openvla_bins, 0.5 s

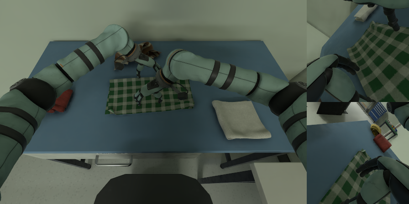R -15 0 541, 0 52 85, -100 6 -3, 66, tips 12 0 104, 18 78 106, 4 78 105. L -22 -114 609, 0 52 86, -100 6 -4, 66, tips 13 0 104, 17 -79 105, 3 -79 105. Base. Head 0 48. Camera 1298, 0 -52 -86

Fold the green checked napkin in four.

128 134 139 128 128 128 209 128 128 128 128 128 128 128 128 128 128 135 139 128 128 128 210 128 128 128 128 128 128 128 128 128 128 128 128 128 128
